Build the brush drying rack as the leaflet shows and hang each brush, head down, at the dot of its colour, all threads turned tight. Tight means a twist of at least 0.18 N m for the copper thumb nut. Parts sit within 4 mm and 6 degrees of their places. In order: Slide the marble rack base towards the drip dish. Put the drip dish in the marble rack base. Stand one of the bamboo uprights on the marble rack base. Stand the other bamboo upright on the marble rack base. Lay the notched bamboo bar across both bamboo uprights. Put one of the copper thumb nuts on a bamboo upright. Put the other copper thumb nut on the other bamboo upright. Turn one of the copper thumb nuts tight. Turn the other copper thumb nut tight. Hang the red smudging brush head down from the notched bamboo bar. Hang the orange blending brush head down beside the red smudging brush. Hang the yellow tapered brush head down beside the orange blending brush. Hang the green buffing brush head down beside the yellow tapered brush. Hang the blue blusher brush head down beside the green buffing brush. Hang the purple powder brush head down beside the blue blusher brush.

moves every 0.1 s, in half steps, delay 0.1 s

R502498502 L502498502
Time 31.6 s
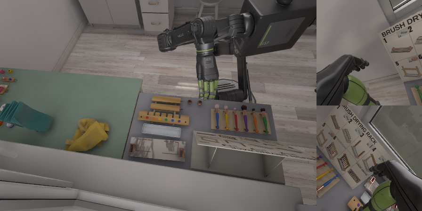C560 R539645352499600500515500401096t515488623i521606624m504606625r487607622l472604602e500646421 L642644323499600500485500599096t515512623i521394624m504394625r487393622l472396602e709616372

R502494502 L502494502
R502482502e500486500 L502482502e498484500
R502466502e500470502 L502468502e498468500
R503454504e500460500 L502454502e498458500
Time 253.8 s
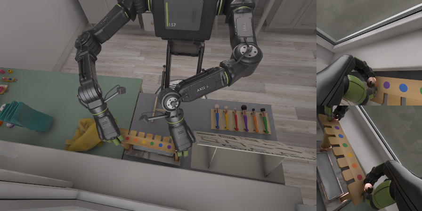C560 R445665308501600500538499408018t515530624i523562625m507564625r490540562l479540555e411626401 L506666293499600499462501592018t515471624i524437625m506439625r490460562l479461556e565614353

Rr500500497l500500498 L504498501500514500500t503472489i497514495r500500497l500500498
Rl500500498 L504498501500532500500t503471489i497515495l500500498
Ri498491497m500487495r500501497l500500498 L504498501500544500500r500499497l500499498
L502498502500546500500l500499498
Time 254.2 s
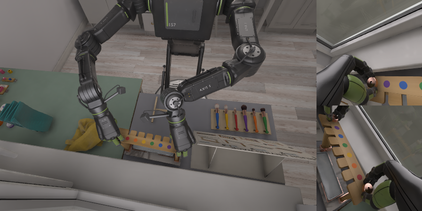C560 R444665308501600500538499408018t515530624i524561625m506564625r491540559l479540553e411626401 L506666293500600499477501597017t518471624i523437625m505440624r491460559l479461554e571614353

L500498502500546500500
Rr499501499l500501499 L500498502500546502500t496471488m500511494r499499499l500499499
L500498502500534502500i498517494m500510495l500499499
Lt492472488i498518493r499499499
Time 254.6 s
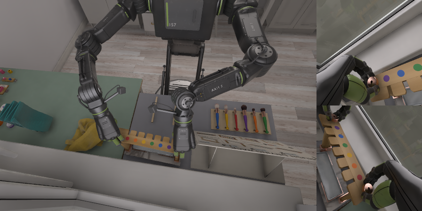C560 R444665308500600500538499408018t515530624i524561625m507564625r490541557l479540552e411626401 L506666292499600499506501600016t523470624i523436626m505442624r490459557l479459552e578615353

Rr500501499l500501499
hold
hold
L497498505500508500500
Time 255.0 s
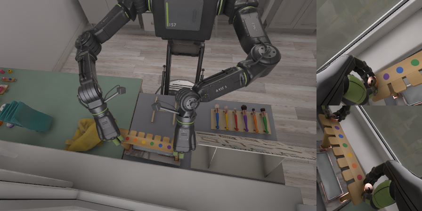C560 R444665308500600500538499408018t515530624i524561625m507564625r490542556l478542551e412626401 L506666292499600499513501599016t516470623i523436625m505443624r490458556l478459551e579615353

L496498503500518500500t498472489m501507496r500499499e506496501
L496498503500524500500
Rt502523492m499486494r500501500 L496498503500524500500
Rt502526490i498490496m499485493 L495498505500524502500t505473490i497522493m500507498r500499500
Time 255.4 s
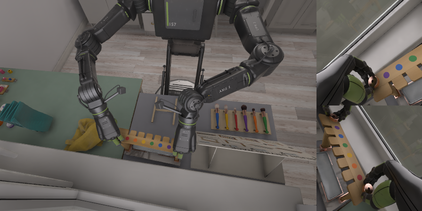C560 R444665308500600500538500408018t515529624i524561625m507563625r490543556l478542551e411626401 L507666292500600499527501596004t506462620i523438625m506448621r490457556l478459551e582615353

Rt503530488i498489496m499484493 L493498507500524502500t511478491i498518494m499508497
Rt503533487i498488496m499484493 L491498509502518500500
Ri498489496 Lt512480492i498516494m499510496
hold
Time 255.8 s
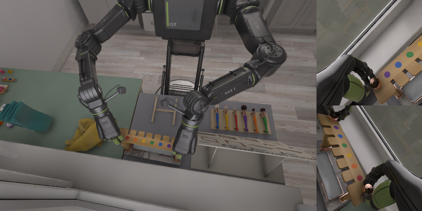C560 R445665308500600500538500408018t515528625i524559624m506562625r490543556l478542551e411626401 L507666291500600499538501593000t507457620i524443624m505447622r490457556l478459551e584615353

Rt504533486 Lt509482492m500512495
Rt504530488i498491496m499486493 L497496507500500502500t508482492i498508497m500514494
Rt502514496i499496498m500493497 L499496504t507487495i499506498m500511495r500501501l500500501
Rt500499500i500501500m501500500 L499498504t506498500i500498501m500503498r500501502
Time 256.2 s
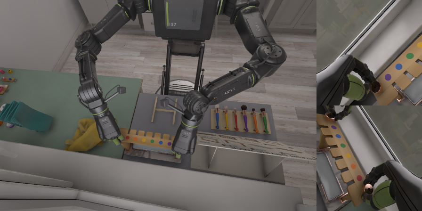C560 R445665308500600500538500408018t514529624i523560624m506563625r490543556l478542551e411626401 L506666292499600499538501592000t510454620i522450622m506446624r490457556l478459551e584615353

Rt500497500i500502500m500502500 L502498502t505510503i501491502m500495500r500503506l500501505
Rt500496500i500504500m500504500 L504498497t505512504i501489503m500493501r500502506l501502507
Rt500494500i500509501m500509500r500499502l500499501 L505498495t504513504
Ri500509501m500507501r500500504l501498505 L508500497t503512504r500500502
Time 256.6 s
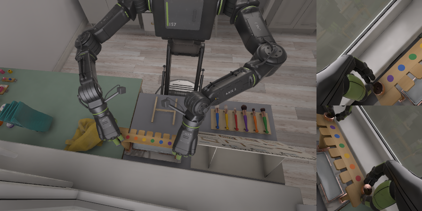C560 R445665308500600500538500408026t515523625i523563624m506566625r490543556l478542551e411626401 L507666291499600499539502592005t513461622i523441625m506441625r490460562l478460557e584615353

R500494502t500498499m500504500r500499504l500498504 L510498497t503510503r500500502l500500502
R501486504t501501500r500497505l500500505 L508492499t502509502r500500502
R503478504r500497504l500499504 L506482501t502507501r500500502
R503474504r500498504l501499504 L504472501r500500502
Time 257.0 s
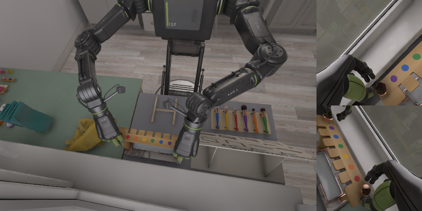C560 R444664308500600500538499408035t515521624i523571625m506571625r490541562l478540556e411626401 L508665290499600499539501592016t515470625i523439626m506439625r490460565l478461560e584615353

R502476502t500501500 L502470502t501501500
R500480502r500500502 L500476502t500497500
R500486502l500500501 L500486502t499495499
Rr500501501
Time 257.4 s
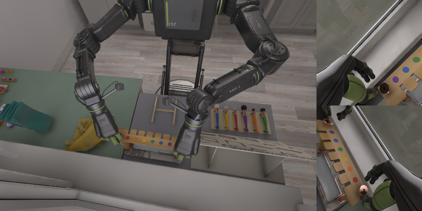C560 R444659308501600500538499408034t515522625i523571625m506572625r490539565l479539559e411624401 L508660290499600499538501592016t516470625i523439626m506439625r490460566l478461560e585613353

Lt499497499
R502498502
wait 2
Li500499500
Lt499506502i500491502m500504497
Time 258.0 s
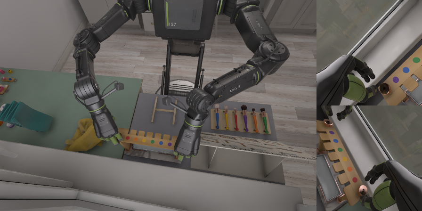C560 R444659308500600500538500408034t515522625i523571625m506572625r490540566l479539560e411624401 L508660290499600499538501592013t515468624i523439626m506439625r490460566l478461560e585613353

Lt499521503i498475503m499516481
Lt500534501i496465500m499519463
Lt500537497i492466496m501510459
Lt501526496i494479495m501501470
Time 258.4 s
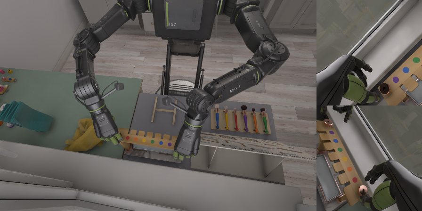C560 R444659308501600500538500408034t515522625i523571625m506572625r490540566l479539560e411624401 L508660290499600499538501592044t515493627i521410628m505458597r490460566l478461560e585613353

Li496490497m501499485
hold
Lm500500498
hold
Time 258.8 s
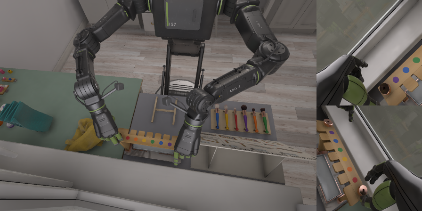C560 R444659308501600500538500408034t515522625i523571625m506572625r490540566l479539560e411624401 L508660290499600499538501592072t515512623i516394624m506456574r490460566l478461560e585613353

Ri500501500
Rt500495501i499507502m499494497
Rt500484502i497519502m499482484
Rt500473500i494526500m499473464
Rt500472498i493525497m500481461
Rt501481496i495516496m501492469
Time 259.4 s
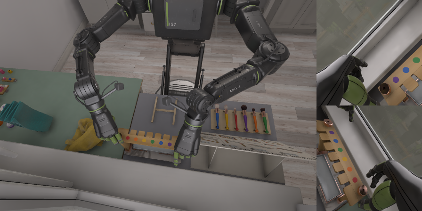C560 R444659308501600500538500408049t515507626i521589628m505552607r490540566l479539560e411624401 L508660290499600499538501592072t515512623i516394624m506456574r490460566l478461560e585613353

Rm501498487
Rt500497499m501498493
Rm500499496
Rm500500497
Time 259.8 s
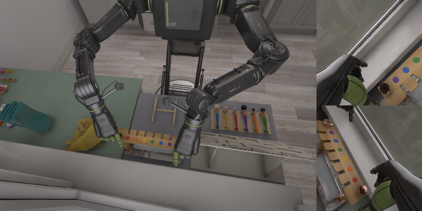C560 R444659308501600500538500408069t515488623i516601625m506543577r490540566l479539560e411624401 L508660290499600499538501592072t515512623i516394624m506456574r490460566l478461560e585613353

hold
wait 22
R502498502t500517501i499489500 L503498504500496500500t500484502i500511502
L503498506500492500500
R502500502500502500500t500515501 L499498508500486500500t500486501i500513501
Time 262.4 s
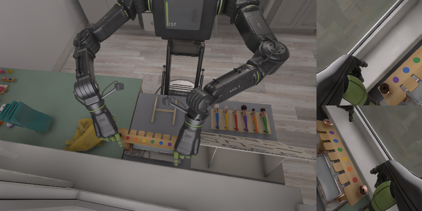C560 R444659308501600500538499408058t515496624i515595626m506543574r490540566l479539560e411624401 L508660290499600499536501593060t515504625i516401625m506456574r490460566l478461560e584613353

R500502502500504500500t500513500i500491499 L499498508500480500500t499491500i499511500e486492498
R500502502500504500500t500514500i500488500e501496496 L500500510500476500500t499491499i499510499
R500500502500504500500t500513500i500488500 L500500510500474500500t500489500i500511500
R502498502500504500500t500511500i500488500 L500500510500474500500t500490500i500511500
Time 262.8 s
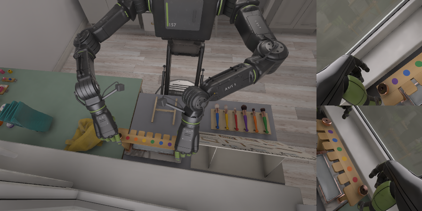C560 R444660308501600500536500407037t515512624i515584625m506543574r490540566l479539560e411624401 L508660291499600499524501597042t515492625i515414626m506456574r490460566l478461560e583611353

R502502502500504502500t500502500i500496500m500500499 L500502510500474500500t500490500i500512500
R502502502500504502500t501512498i502486498m500500497r500500498l500501498 L498500510500474498500t500492500i500505500
R502502502500504500500t500502500i500496500m500501500r500500501l501500500 L498500510500474498500t500498500i500505500
R502502502498504500500t501506499i501493499r499500500 L500500510500476500500i500501500
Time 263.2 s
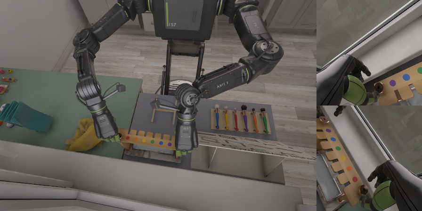C560 R444661307500600500533500406022t515521624i515572625m506543573r490540565l478539559e411623401 L507661293499600499504501600024t515480625i515426625m506456574r490460566l478461560e579611353

R502500502498504500500t501514496i501485496m500500498r500500498l500500498 L502500510500476500500t501495499i501508499m500500499r500500499l501500499
R503500504500504500500t499498501i499502501m500500501r500500501l500500501 L500500510500474500500t500499500i500501500m500500499r500500499l501500500
R500502502500504500500r500500501l500500501 L500500510500476500500t500493499i500507499l500500499
R500502502500504500500t499490502i499511502 L499500508500482500500t500501500i500498500m500500501r500500501l500501500
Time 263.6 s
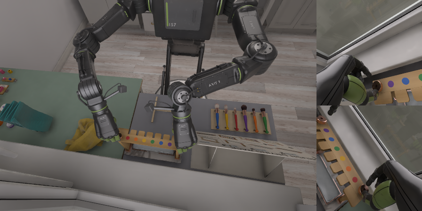C560 R444661307500600500530499405004t516533622i516560623m506543572r490540564l479539558e411624401 L507661295500600499485501599018t515477624i516431625m506457574r490460566l479461559e574611353

R502502502500504500500 L501502506500488500500i500499500
R502502502500504502500 Lt500502500
R502500502500504500500 L503504504
R502500502500504500500 L502504502
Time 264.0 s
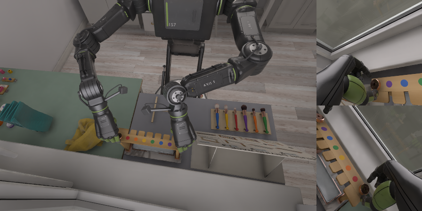C560 R444663307500600500527500404019t515523624i515571625m506544574r490540566l479539560e411624401 L506662296499600499475500597019t515477624i516430625m506457574r490460566l479461559e571612353

R502502502500504500500 L502504502
R502504502 L502502502
R502504502500502500500 L502502502
R502506502 L502504502
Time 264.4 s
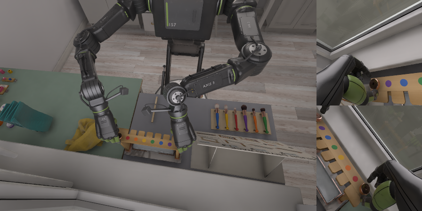C560 R444664307500600500525500403020t515523624i515571625m506544574r490540566l479539560e411625401 L506663296500600500476500597019t515477624i516430625m506457574r490460566l479461559e571613353

R505506503 L502506502
R503504504 L502506502e496500501
R502500502 L502506502e496500501
L502504502e496502501
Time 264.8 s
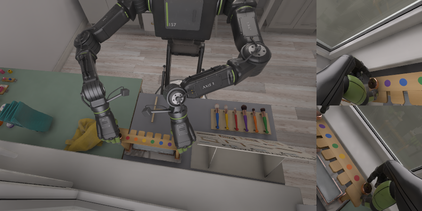C560 R444665307500600500524500403020t515523624i515571625m506544574r490540566l479539560e411625402 L506665296500600500476500597019t515477624i516430625m506457574r490460566l479461559e571613353

L505504503e498506500
Le496498499
hold
hold
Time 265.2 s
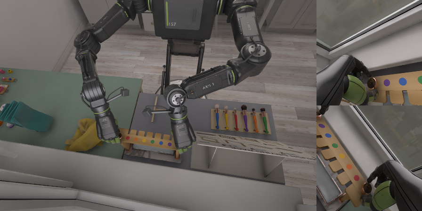C560 R444666307500600500524500403020t515523624i515571625m506544574r490540566l479539560e411626401 L506666296500600499476500597019t515477624i516430625m506457574r490460566l479461559e571613353

L500496502
hold
hold
R502498502
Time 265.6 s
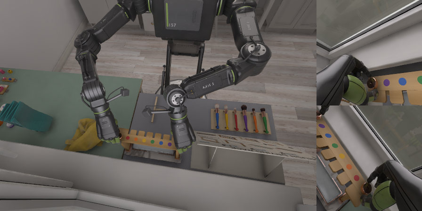C560 R444665307500600500524500403020t515523624i515571625m506544574r490540566l479539560e411626401 L506666296500600499476500597019t515477624i516430625m506457574r490460566l479461559e571613353

R502498502 L502500502
hold
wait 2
Rt500504500i500496500 Lt500495500i500504500
hold
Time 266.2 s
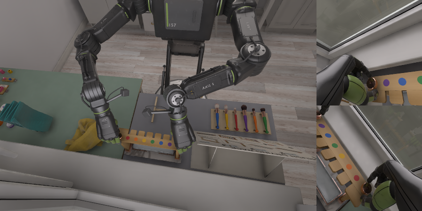C560 R444665307500600500524500403020t515523624i515571625m506544574r490540566l479539560e411626401 L506666296500600499476500597019t515477624i516430625m506457574r490460566l479461559e571613353

R502496502t500504500i500496500
Rt501504500i500496500 Lt500496500i500504500
Rt500503500i500496500 Lt500501500i500504500
Rt500503500i500498500 Lt500499500i499500500
Rt500505499i500494499l500500499 Lt501486496i501512496m500500498r500500498l500499499
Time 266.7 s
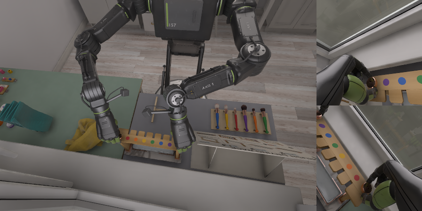C560 R444665307500600500524500403013t515527624i515566626m506544574r490540566l479539560e411626401 L506666296500600499476500597014t515474625i515434626m506457574r490460566l479461559e571613353

Rt502519494i503482494m500500497r500500497l500500498 Lt502473491i503523491m500500497r500500497l501500498
Rt503530488i505470487l501500497 Lt504465485i506532485m500500497l501500497
Rt504533486i506468485m500500497r500500497 Lt503467486i506531486m500500497r500500497l501500497
Ri505467485m500500497r500500497l501501497 Lt503467486i506532486m500500497r500500497
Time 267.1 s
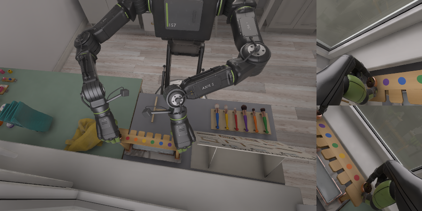C560 R444665307500600500524500403010t515530624i516564625m506544572r490540563l479539558e411626401 L506666296500600500476500597009t516470624i515436625m506456572r490460564l479461557e571613353

Rm500500497r500500497 Lm500500497r500500497l500500497
Rt504532486m500500497r500500497l500500498 Lm500500497r500500497
Rm500500497r500500497l500500498
Lt502467486m500500497r500499497l500499498
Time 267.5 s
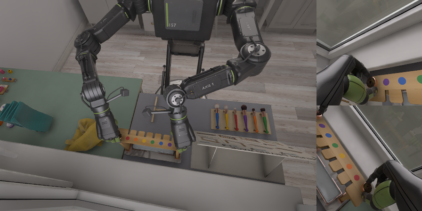C560 R444665307500600500524500403009t515530624i516564625m506544568r490540560l479540554e411626401 L506666296500600499476500597010t516471624i515436625m506456568r490460560l479461554e571613353

Rm500500497r500501497l500501498
Li506532485m500500497
Rm500500497l500501498 Lm500500497r499499498l500499499
hold
Rm500501498r500501499l500501499
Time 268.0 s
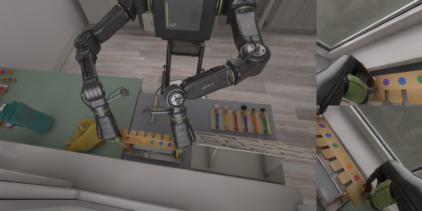C560 R444665307500600500524500403009t515530624i516564625m506544565r490541557l478541552e411626401 L506666296500600499476500597010t516471624i515436625m507456564r490459557l479460552e571613353

Lm500499499r500498499l500499499
hold
Rr499502499
hold
hold
L504496501
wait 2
L503496504500510500500
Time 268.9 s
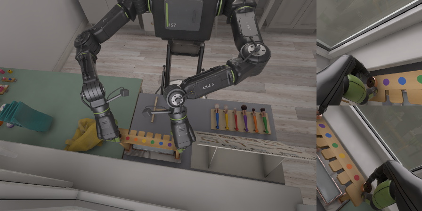C560 R444665307500600500524500403010t515530624i516564625m506545563r490543556l478542551e411626401 L506666295500600499476500597010t516471624i515436625m507455562r490457556l478458551e571613353

L503496504500520500500
L504496501500524500500
L502496502500526500500t499467486
L502496502500526500500
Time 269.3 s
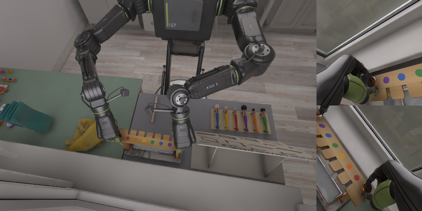C560 R444665307500600500524500403010t515530624i516564625m506545563r490543556l478542551e411626401 L506666295500600500489500599010t518471624i515436625m507455562r490457556l478458551e574613353

L503496504500524502500
L501496504500516502500
hold
L498498502
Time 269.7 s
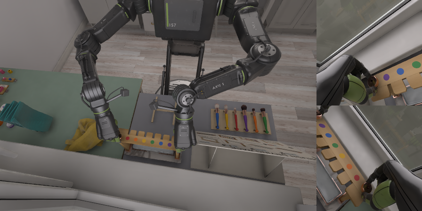C560 R444665307500600500524500403010t515530624i516564625m506545563r490543556l478542551e411626401 L507666295500600500503500600009t515470624i515436625m507455562r490457556l478458551e579613353

hold
hold
L498496502498504500500
L498498502498508500500
L499498504500510500500
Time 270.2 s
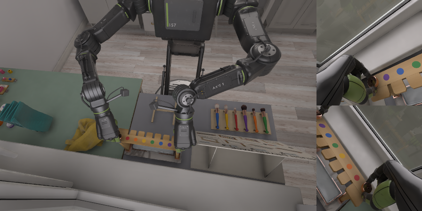C560 R444665307500600500524500403010t515530624i516564625m506545563r490543556l478542551e411626401 L507666295500600499504501600009t515470624i515436625m507455562r490457556l478458551e579613353

L499496504500510502500
L498498502500508502500
L498498502
L499498504500502500500
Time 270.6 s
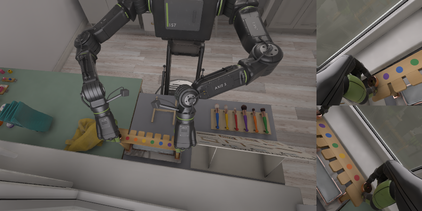C560 R444665307500600500524500403010t515530624i516564625m506545563r490543556l478542551e411626401 L507666295499600499509501600009t516470624i515436625m507455562r490457556l478458551e580614353

hold
hold
L496498503500506500500
L496498503500510500500
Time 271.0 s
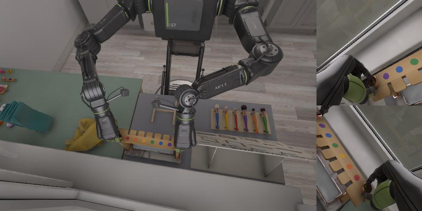C560 R444665307500600500524500403010t515530624i516564625m506545563r490543556l478542551e411626401 L507666295500600499510501600009t516470624i515436625m507455562r490457556l478458551e580614353

L498498502500510502500
L499498504500510502500
hold
hold
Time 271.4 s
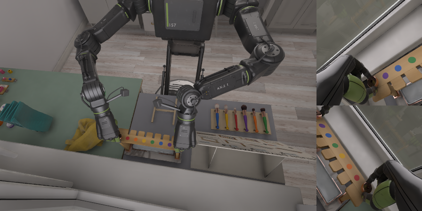C560 R444665307500600500524500403010t515530624i516564625m506545563r490543556l478542551e411626401 L507666295499600499516501599009t516470624i515436625m507455562r490457556l478458551e582614353

Rt505532486
hold
L499498504500502500500
L499498504500506500500
L499498504500508500500
L500498502500510500500t499468486i506533484
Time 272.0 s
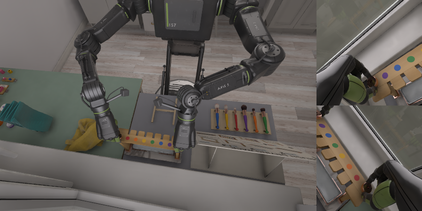C560 R444665307500600500524500403010t515530624i516564625m506545563r490543556l478542551e411626401 L507666295500600499519501598009t516470624i515436625m507455562r490457556l478458551e582614353

L500496502500510500500
hold
hold
L501498504500506500500
